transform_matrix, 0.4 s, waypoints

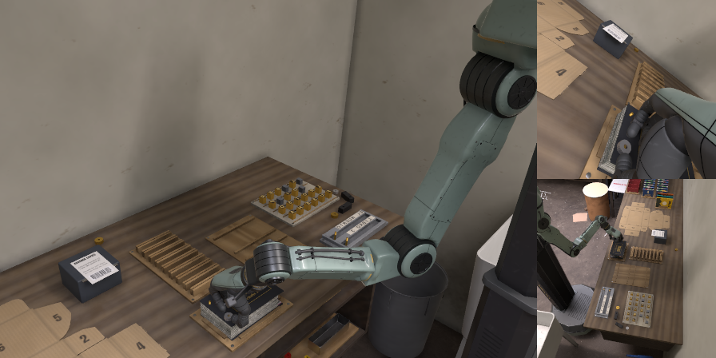R 314 491 53, 0 -1 -100, 100 9 0, 16, tips 22 32 128, 23 80 130, 8 53 85, -14 50 76. Base. Camera -426 928 899, 71 -52 -48, -57 -82 3
matrix: -0.092 0.996 -0.002 0.314 0.996 0.092 -0.009 0.491 -0.009 -0.003 -1.000 0.053; gripper: 0.016; thumb: 0.022 0.032 0.128; index: 0.023 0.080 0.130; middle: 0.008 0.053 0.085; ring: -0.014 0.050 0.076
base: 0.000 0.000 0.000

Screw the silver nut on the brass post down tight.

matrix: -0.623 0.782 -0.002 0.316 0.782 0.623 -0.006 0.492 -0.004 -0.006 -1.000 0.053; gripper: 0.015; index: 0.023 0.081 0.131; middle: 0.008 0.053 0.089; ring: -0.013 0.048 0.079
